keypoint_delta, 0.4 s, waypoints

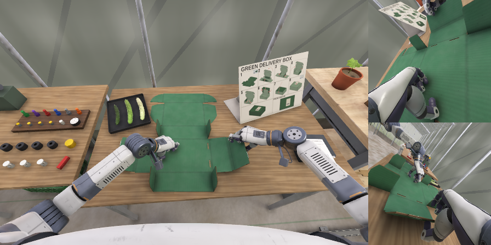R 230 622 351, -39 91 15, -85 -41 32, 25, tips 16 19 106, 16 75 107, 6 44 74, -10 40 66, -21 39 60. L -74 693 340, 2 100 2, -77 3 -64, 25, tips 17 -19 106, 16 -74 107, 6 -44 74, -10 -40 66, -22 -39 60. Base. Head 0 53. Camera 1491, 0 79 61, 100 0 0

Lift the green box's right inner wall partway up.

R437445502508501501516508502t500500500i500500500m500500501r500500500l500500500 L498515499507500502500500496t503499504i500499500m500500500r500500500l501500500 B500500500
